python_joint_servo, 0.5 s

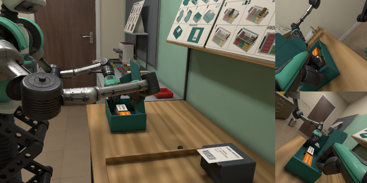R joints 65 54 -58 83 133 -69 -79, 523 -157 150, 1 47 -88, 1 88 47, 0, tips 15 42 124, 21 51 125, 4 49 124, -12 51 122, -28 53 110. L joints 29 36 -20 103 85 -78 -67, 471 118 67, 14 -24 -96, 4 97 -24, 4, tips 15 -35 124, 22 -54 125, 3 -55 125, -13 -55 122, -27 -51 109. Torso joints 217. Base. Camera 312 -1041 459, 24 93 -28, 97 -24 3
right.servo_j([1.132, 0.946, -1.008, 1.448, 2.327, -1.199, -1.376])
right.gripper.move(0.000)
right.move_thumb(0.015, 0.042, 0.124)
right.move_index(0.021, 0.051, 0.125)
right.move_middle(0.004, 0.049, 0.124)
right.move_ring(-0.012, 0.051, 0.122)
right.move_little(-0.028, 0.053, 0.110)
left.servo_j([0.513, 0.624, -0.354, 1.793, 1.477, -1.369, -1.164])
left.gripper.move(0.004)
left.move_thumb(0.015, -0.035, 0.124)
left.move_index(0.022, -0.054, 0.125)
left.move_middle(0.003, -0.055, 0.125)
left.move_ring(-0.013, -0.055, 0.122)
left.move_little(-0.027, -0.051, 0.109)
torso.move(0.217)
base.move(0.000, 0.000, 0.000)

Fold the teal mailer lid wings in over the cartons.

right.servo_j([1.125, 0.915, -1.020, 1.523, 2.284, -1.121, -1.311])
right.move_thumb(0.015, 0.044, 0.123)
right.move_index(0.021, 0.049, 0.124)
right.move_little(-0.027, 0.054, 0.110)
left.servo_j([0.509, 0.621, -0.357, 1.787, 1.474, -1.365, -1.165])
left.gripper.move(0.000)
left.move_thumb(0.018, -0.064, 0.112)
left.move_index(0.020, -0.039, 0.118)
left.move_middle(0.004, -0.046, 0.121)
left.move_ring(-0.012, -0.048, 0.119)
